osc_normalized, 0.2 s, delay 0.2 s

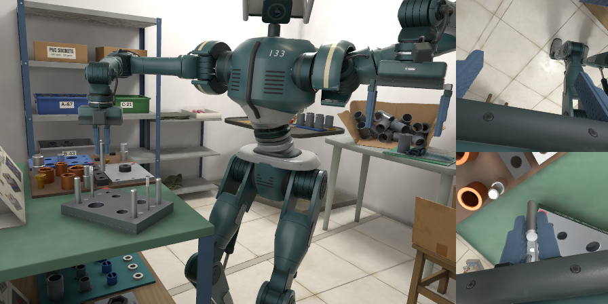R 435 -304 131, 0 0 -100, -72 69 0, 13. L 293 425 279, 0 0 -100, 0 -100 0, 110. Base. Camera 1037 505 361, -82 -53 -22, -55 83 5

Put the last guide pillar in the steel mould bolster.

[0.058, 0.113, -0.080, 0.000, 0.000, 0.000, 1.00, 0.000, 0.000, 0.000, 0.000, 0.000, 0.000, -1.00, 0.000, 0.000, 0.000]
